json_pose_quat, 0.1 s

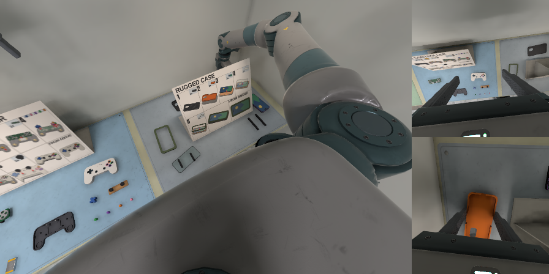R 704 -520 27, 0 0 -100, -99 15 0, 80. L 697 282 469, 0 0 -100, 0 -100 0, 128. Base. Head -32 63. Camera 111 -34 696, 38 -24 -89, -52 -85 0
{"right": {"position": [0.704, -0.520, 0.027], "rotation": [0.000, -0.653, 0.757, 0.001], "gripper": 0.080}, "left": {"position": [0.697, 0.282, 0.469], "rotation": [0.001, -1.000, 0.000, 0.001], "gripper": 0.128}, "base": [0.000, 0.000, 0.000], "head": [-0.550, 1.101]}

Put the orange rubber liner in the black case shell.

{"right": {"position": [0.704, -0.502, 0.046], "rotation": [0.000, -0.660, 0.751, 0.002], "gripper": 0.075}, "left": {"rotation": [0.000, -1.000, 0.000, 0.001]}}
